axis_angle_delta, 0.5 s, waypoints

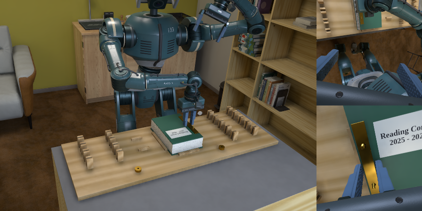R 443 52 913, 0 0 -100, 11 -99 0, 24. L 293 166 1268, 11 -41 -90, -21 -90 38, 110. Base. Camera 1456 -485 1609, -82 31 -48, 32 94 6

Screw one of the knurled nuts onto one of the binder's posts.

right position: 1.3 -1.9 1.7; rotation: -0.02 -0.01 1.00 2.5; gripper: 4.0
left position: 0.0 0.0 0.0
